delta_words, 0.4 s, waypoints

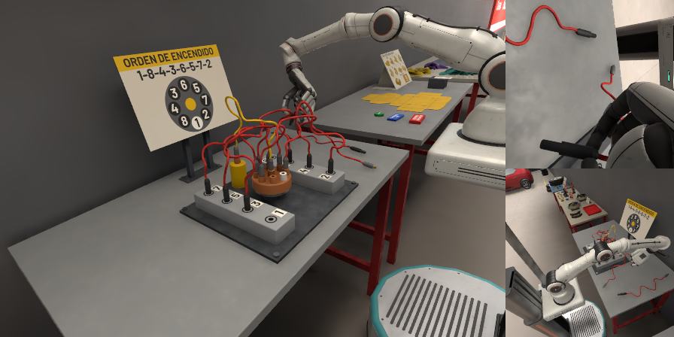R 135 349 1194, -51 75 -41, 84 33 -43, 0, tips 24 51 153, 26 81 156, 9 64 89, -14 61 79, -31 60 72. Base. Camera 1328, -3 43 90, 100 7 0

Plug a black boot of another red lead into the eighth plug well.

R left 58 up 8 near 96 tipnear 26 cw 12 tipright 2 close 1t505526486i506473482m500499500r500500500l501499500 B500500500
